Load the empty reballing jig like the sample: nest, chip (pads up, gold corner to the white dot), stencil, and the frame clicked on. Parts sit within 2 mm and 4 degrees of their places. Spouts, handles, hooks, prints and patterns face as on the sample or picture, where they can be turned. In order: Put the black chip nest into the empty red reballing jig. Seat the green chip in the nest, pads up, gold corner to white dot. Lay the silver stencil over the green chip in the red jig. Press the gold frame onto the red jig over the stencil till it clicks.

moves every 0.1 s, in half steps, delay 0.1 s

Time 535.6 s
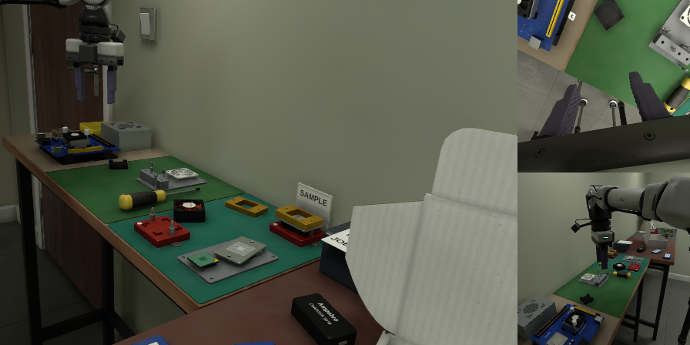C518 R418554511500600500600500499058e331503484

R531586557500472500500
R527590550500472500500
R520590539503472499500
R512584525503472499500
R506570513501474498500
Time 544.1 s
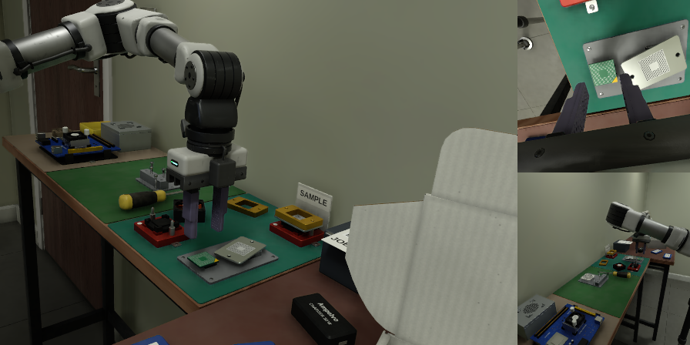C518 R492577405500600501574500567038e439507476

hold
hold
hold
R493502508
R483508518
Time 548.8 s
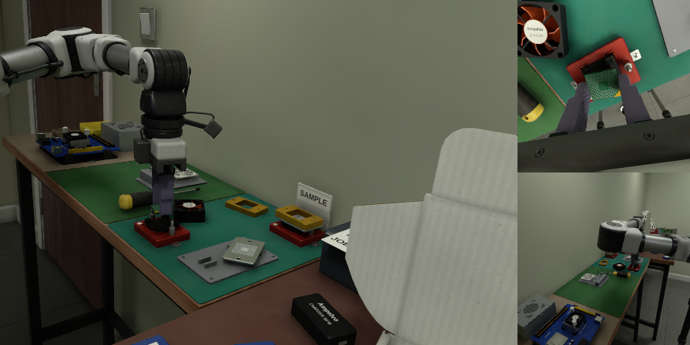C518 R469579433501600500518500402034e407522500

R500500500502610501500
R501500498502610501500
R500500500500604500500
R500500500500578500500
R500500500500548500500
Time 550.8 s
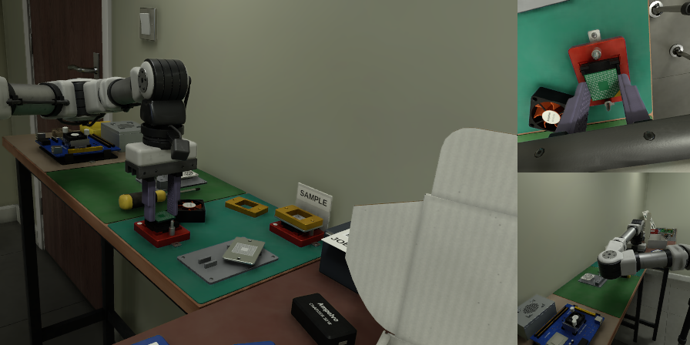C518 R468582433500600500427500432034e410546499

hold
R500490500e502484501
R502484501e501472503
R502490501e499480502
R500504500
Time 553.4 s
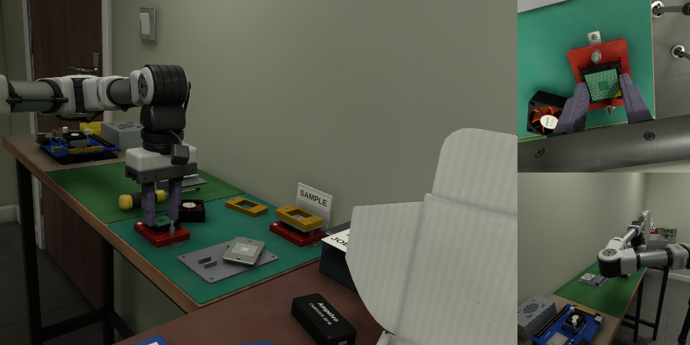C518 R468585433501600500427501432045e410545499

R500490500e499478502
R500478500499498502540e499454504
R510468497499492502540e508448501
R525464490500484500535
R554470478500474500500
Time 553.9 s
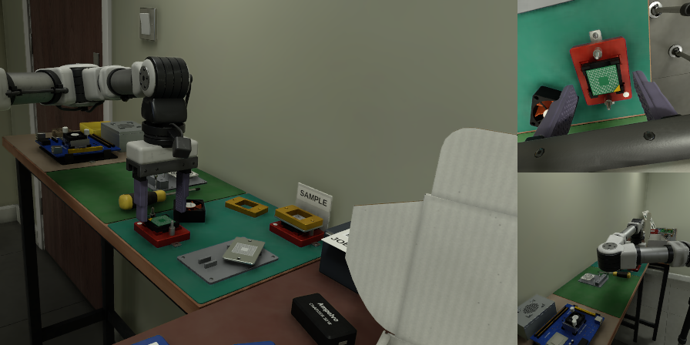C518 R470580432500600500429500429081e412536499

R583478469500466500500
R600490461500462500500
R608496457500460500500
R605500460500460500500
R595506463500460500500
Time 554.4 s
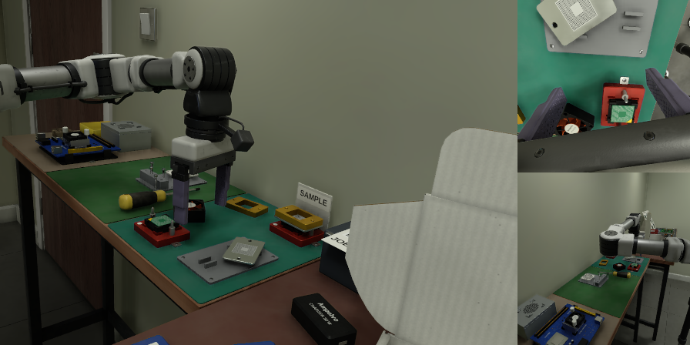C518 R495576422499600500457500410094e433531487

R573512472501466498500
R549518481501474498500
R524514491499484497500
hold
hold
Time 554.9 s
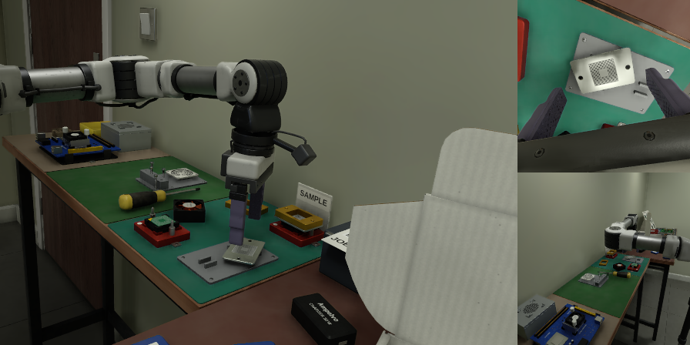C518 R506578418500600500476500403094e441531481

hold
R500514500
R498526499
R498536499
R498536499
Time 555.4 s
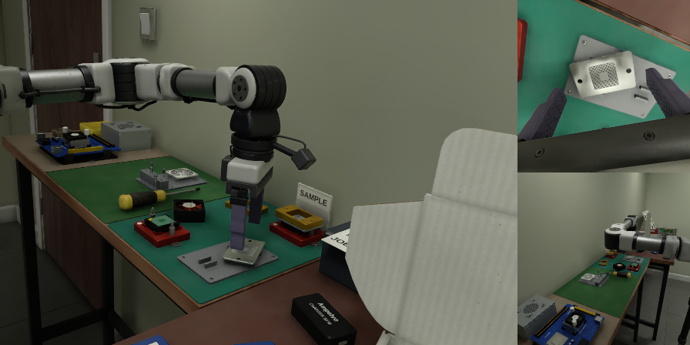C518 R506583418500600500476500403094e441533481

R500532500
R500522500
R500512500
hold
hold
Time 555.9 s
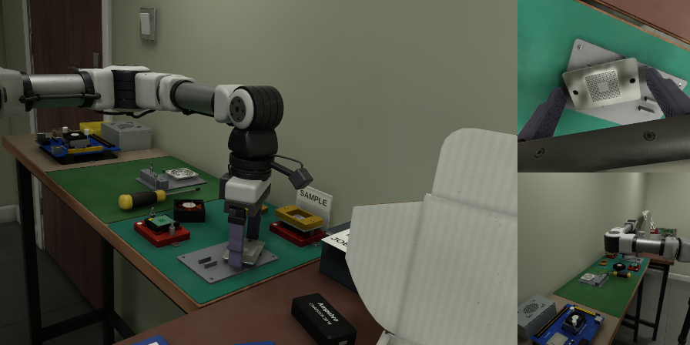C518 R506588418500600500476500403094e441535481

R500500500502500501482
hold
hold
hold
hold
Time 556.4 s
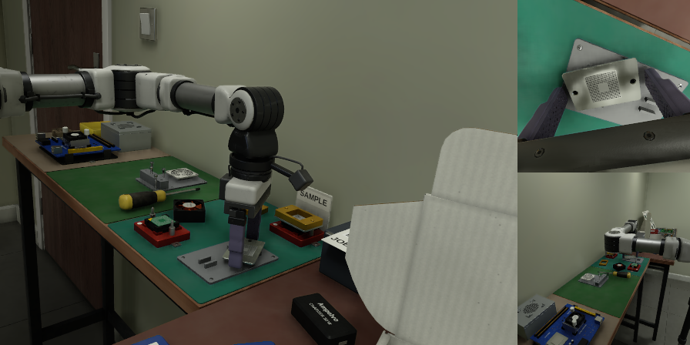C518 R506588418500600501476501403080e441535481

hold
hold
R500500500498500499496
Re499508502
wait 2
R500488500
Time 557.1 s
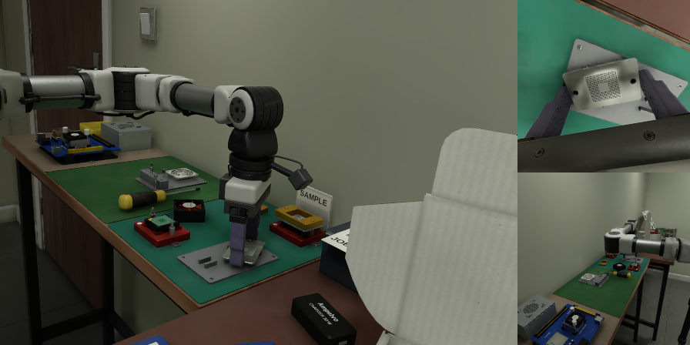C518 R506588418500600500476500403080e441536481

R497474501
R487456506500492500500
R475446510502482501500
R454450518502470501500
R436468525499464502500
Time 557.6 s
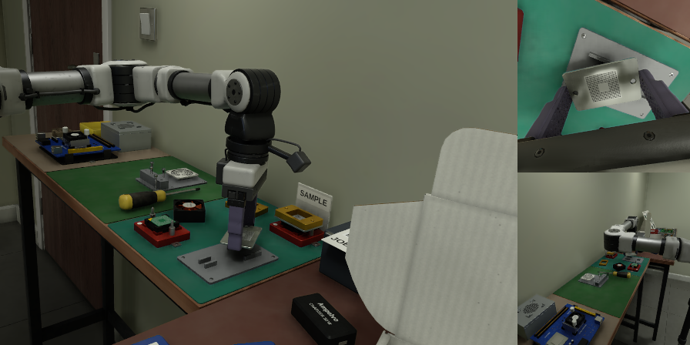C518 R501578420501600501487501401080e437530484

R426484531499460502500
R421494532500460500500e439504542
R420500530500460500500
R422504530500460500500
R424508531499460502500
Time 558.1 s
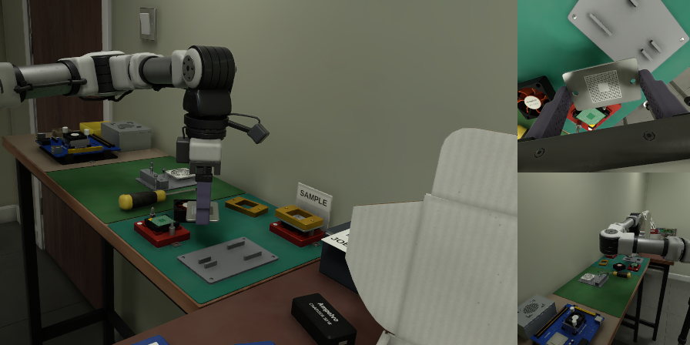C518 R483576427501600500519500402080e421530495

R429510528499460502500
R446514522499460502500
R466518514502460501500
R483512507502456501500
R495504502500456500500
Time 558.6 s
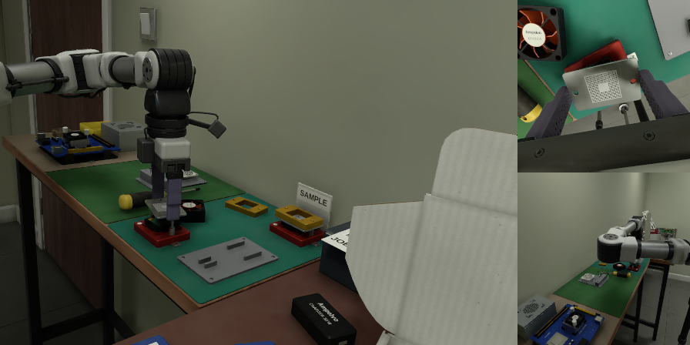C518 R469579433500600501556501417080e409531500

R500500500500472500500
R500500500500490500500
hold
hold
R500506500
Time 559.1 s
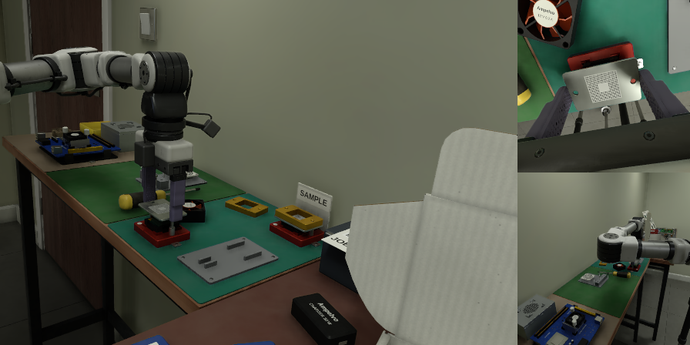C518 R469579433500600501566501425080e409530500

R501512498
R501514498
R500512500
R500510500
R500510500
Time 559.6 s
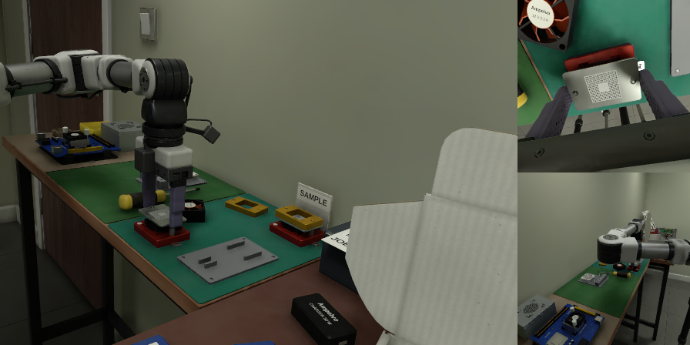C518 R469583433500600501566501425080e409532500

R500510500
R500510500
R500508500
hold
hold
R500500500
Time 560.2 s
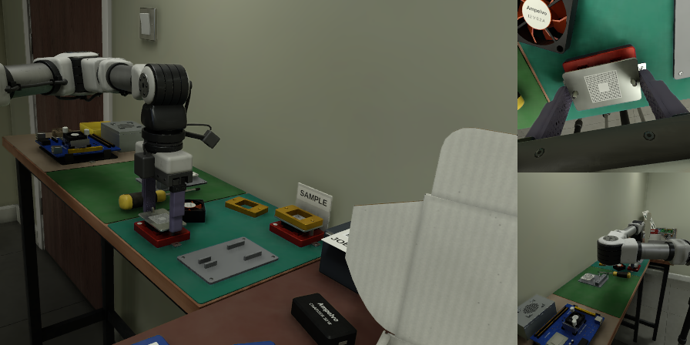C518 R469584433500600501566501425080e409532500

hold
hold
hold
R500500500500500500511
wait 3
R500496500
R500488500
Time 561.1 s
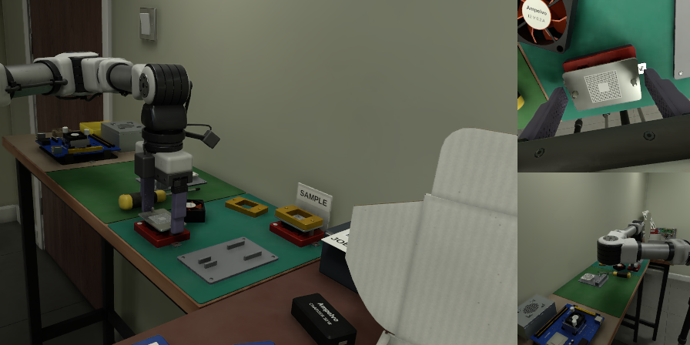C518 R469584433500600501566501425091e409532500

R503478503500498500504
R513470513500496500500
R528470529501494498500
R548478550503492497500
R564486566503490497500
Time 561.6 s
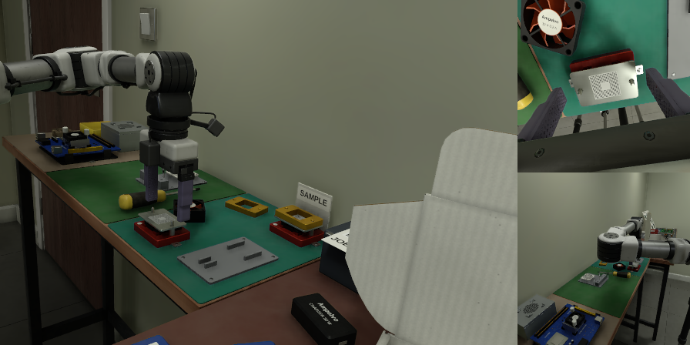C518 R473578436501600501568500427095e409529500

R573490576503490497500
R573494576503490497500
R569498570505490498500
R561500561506490496500
R552500552504490495500
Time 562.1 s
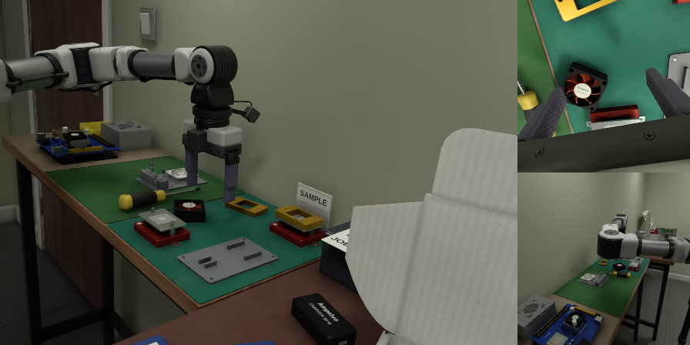C518 R492576456503600505575501434095e412527499

R548504550504490495500
R549510553503490497500
R548518550503492497500e522516493
R536522536503494497500e512518496
R521522520503494497500
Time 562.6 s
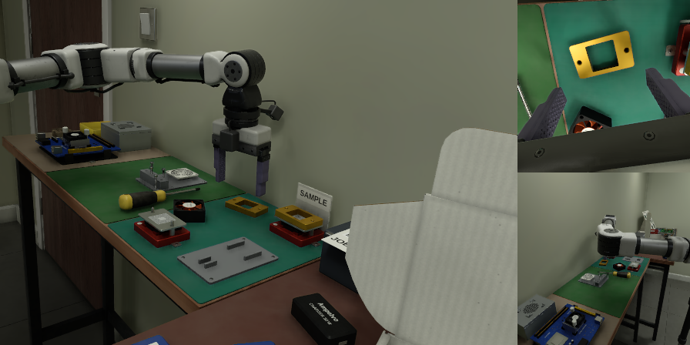C518 R504579468505600508580500440095e417529497

hold
R501502503
hold
R500502500
hold
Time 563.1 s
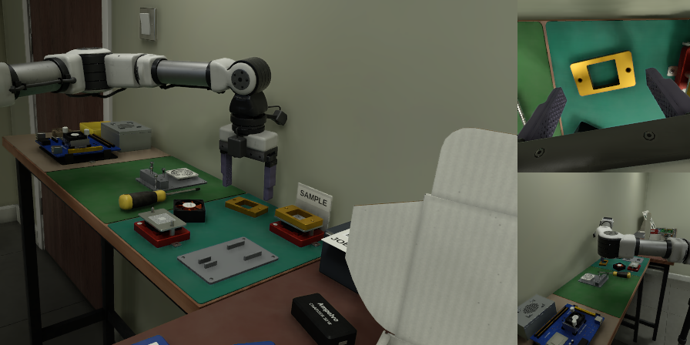C518 R505581469506599509581500442095e417530497

hold
R500510500
R500520500
R500532500
R501536503
R501532503
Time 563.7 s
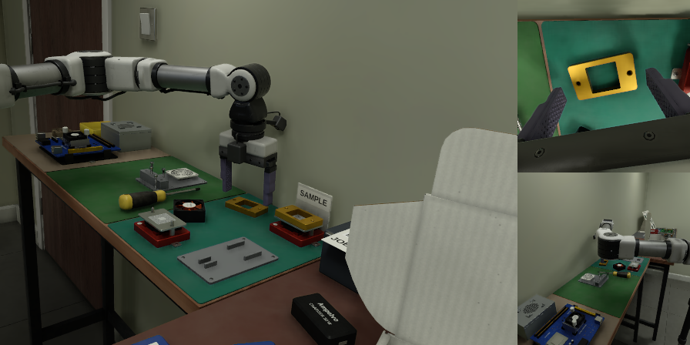C518 R505585469506599509581500442095e417532497

R501524503
R502512501
hold
R500500500
R500500500500500500477
hold
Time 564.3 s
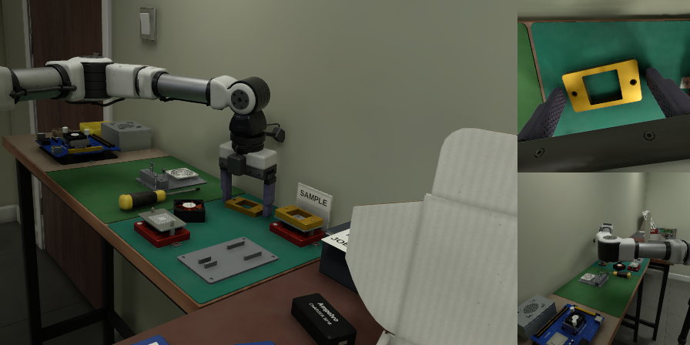C518 R505590470506599509581500442095e417534497

hold
hold
hold
hold
R500500500498500499492
hold
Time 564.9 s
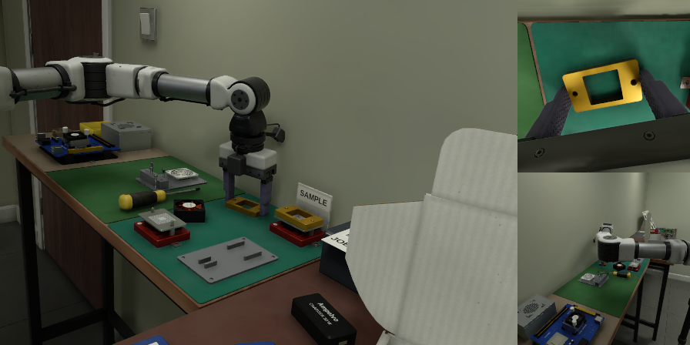C518 R505590470506599508581500442079e417534497

hold
R498490499
R497474497
R491452490500502500500
R482440479502506501500
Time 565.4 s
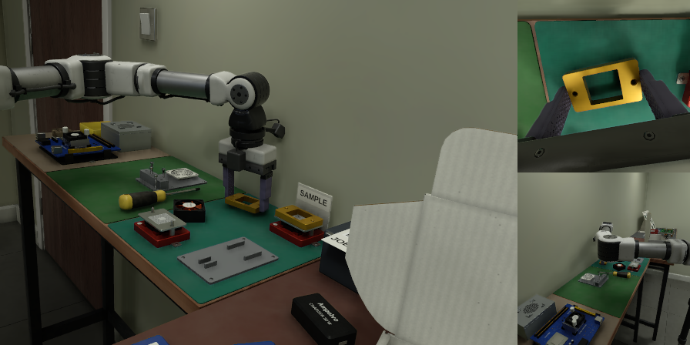C518 R504585469506600508581500441079e416532497

R462444462500508500500
R449456446500510500500
R447474446499510502500
R454488450499510502500
R449498446497510501500e485504506
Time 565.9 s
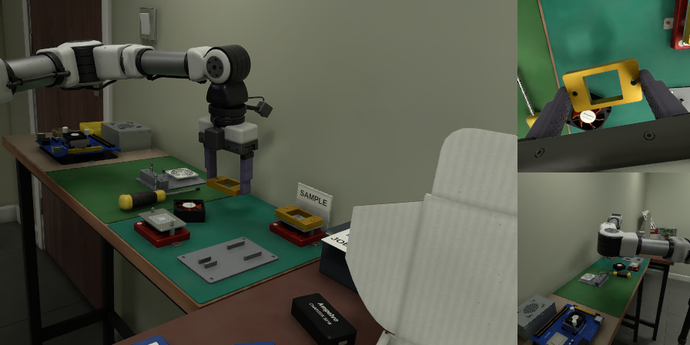C518 R493575457506599508576500435079e412526499

R441500439500510500500e482510509
R429502429500510500500e485504506
R427504424499510502500e487500506
R428506427497510501500
R436506434497510501500
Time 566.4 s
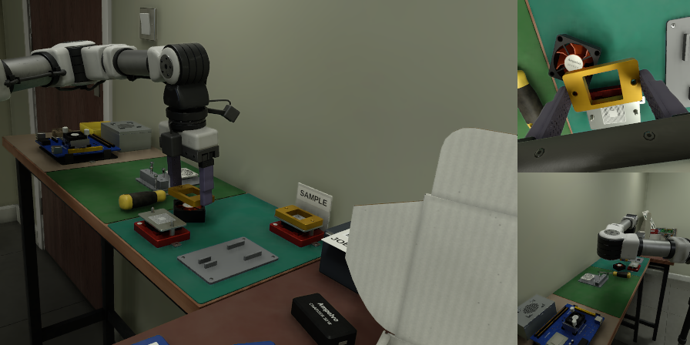C518 R476576440507600507570500428079e408527500

R453510452499508502500
R471512469499506502500
R486510485
hold
hold
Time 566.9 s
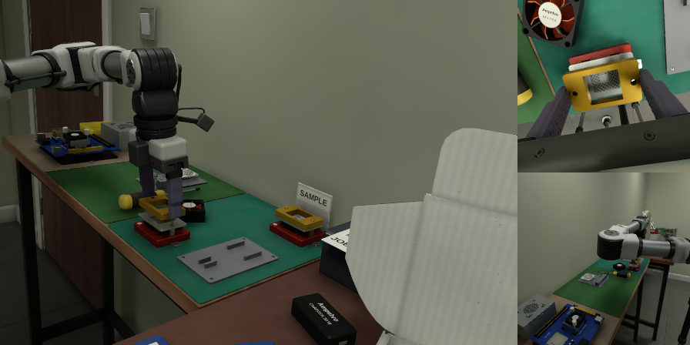C518 R469578433507600506566500425079e409528500

hold
R500506500
R500510500501500498500
R500514500
R500514500
R500514500
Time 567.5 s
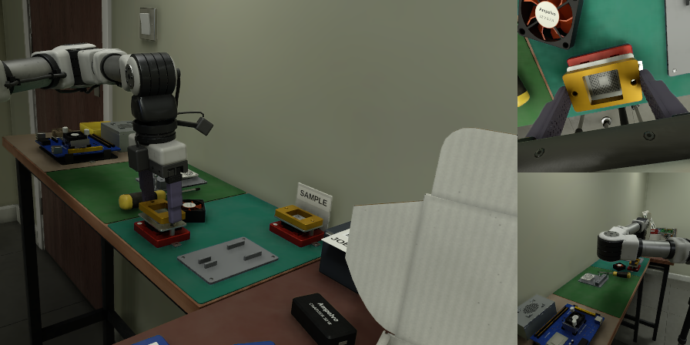C518 R469581433508600506566500425079e408529500

R500514500
R500514500
R500514500
R498516499
R498520499
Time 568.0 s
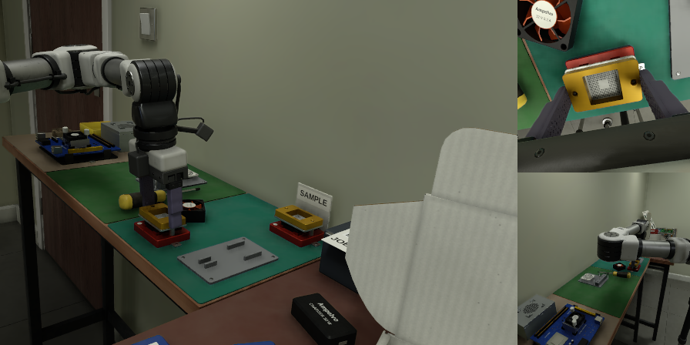C518 R469582433507599507567500425079e409529500

R498522499
hold
hold
R498514499
R498506499
R498502499
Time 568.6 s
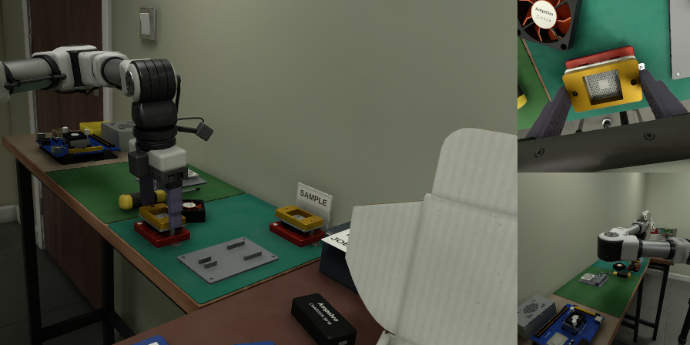C518 R469582433507599507567500425079e409529500

R498498499
hold
hold
R500500500500500500500
hold
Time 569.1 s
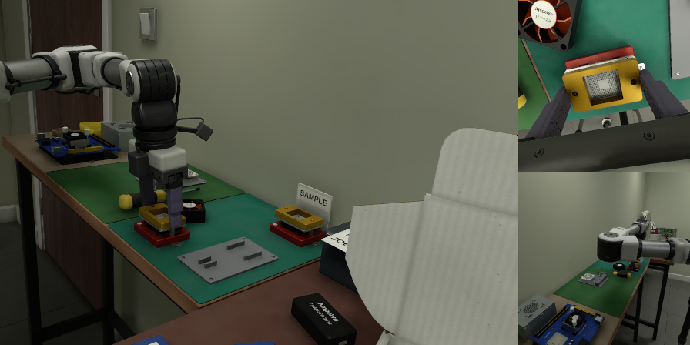C518 R469582433508599507566500425079e409529500

hold
hold
R500498500500500500511
hold
hold
hold
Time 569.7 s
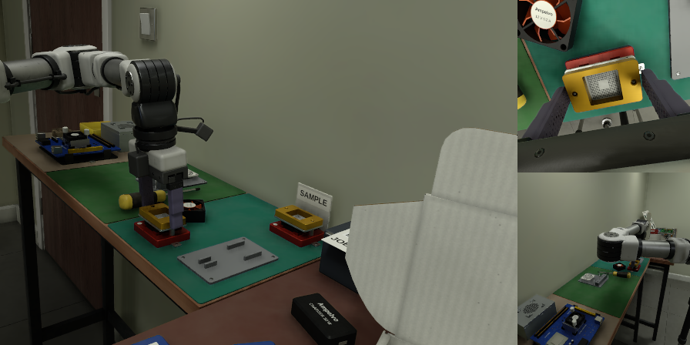C518 R469582433508599507566500425090e409529500

hold
R498490499
R496474499498500499520
R498448499
R500426500
R502410501
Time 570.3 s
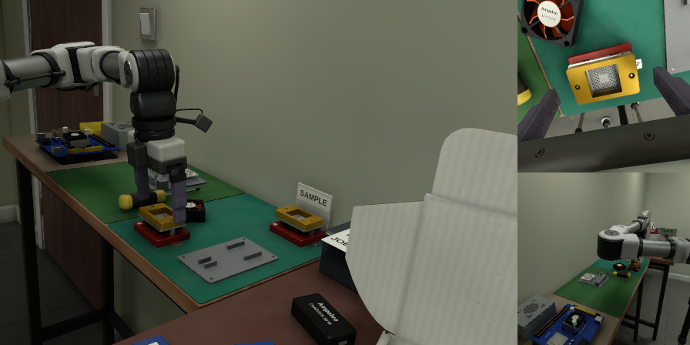C518 R468575433508600506566499425110e408524500

R501404503e491426489
R501418503e487424487
R500442500
R501470498
hold
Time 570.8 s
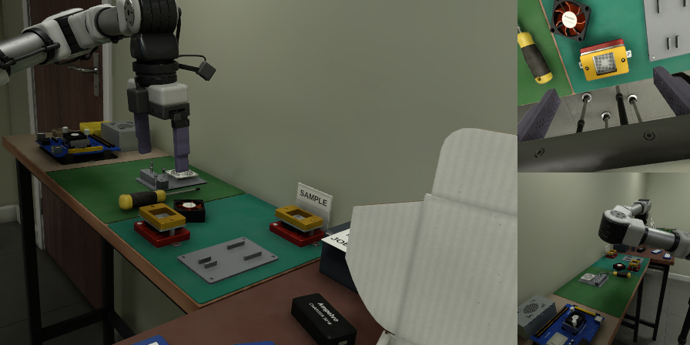C518 R469555432508600506566499425110e406511498

hold
hold
hold
hold
hold
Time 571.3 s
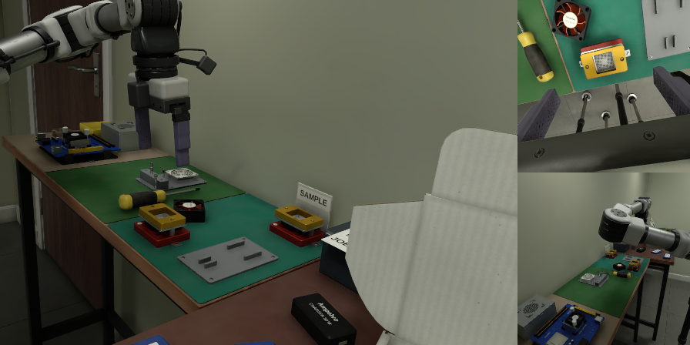C518 R469555432508600506566499425110e406511498

hold
hold
hold
hold
hold
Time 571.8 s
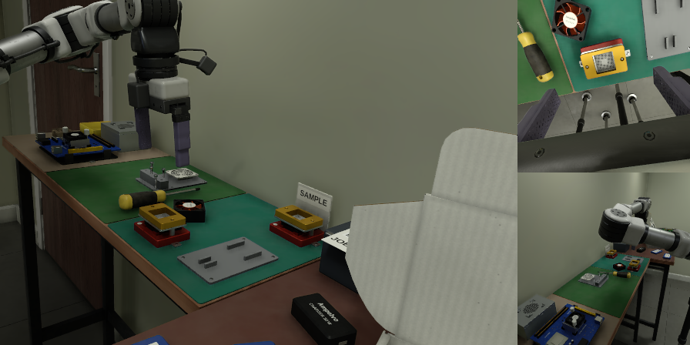C518 R469555432508600506566499425110e406511498

done
